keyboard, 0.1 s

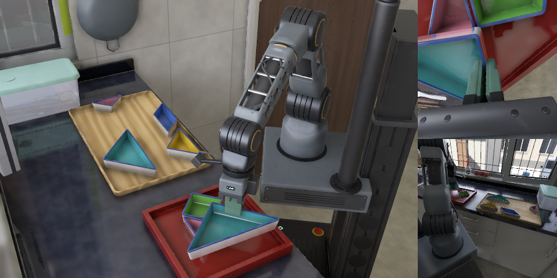R 64 732 779, -4 100 -9, 33 10 94, 3. Base. Camera 827, 0 57 82, 100 -1 0

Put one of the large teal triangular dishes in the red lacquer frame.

> d3 f1 s4 q1 x3
